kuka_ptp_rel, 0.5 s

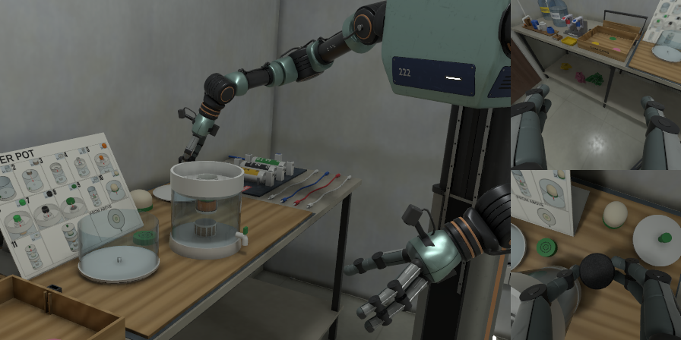R joints -14 67 99 45 -66 142, 446 -582 210, 29 -28 -92, -62 -78 4, 42, tips 0 -29 145, 12 29 146, -12 30 146. L joints -4 34 101 64 -45 51, 565 294 232, 71 -44 -55, -54 -84 -2, 126, tips 0 75 145, 12 -74 147, -12 -74 147. Torso joints 839. Base. Camera 1075 787 597, -52 -81 -27, -85 52 5

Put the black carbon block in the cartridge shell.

R: PTP_REL {A1 8.92, A2 -6.02, A3 12.90, A4 -2.58, A5 -15.20, A6 -3.28}
R: GRIP(27.3)
L: PTP_REL {A1 -0.07, A2 0.05, A3 0.11, A4 -0.01, A5 0.04, A6 0.07}
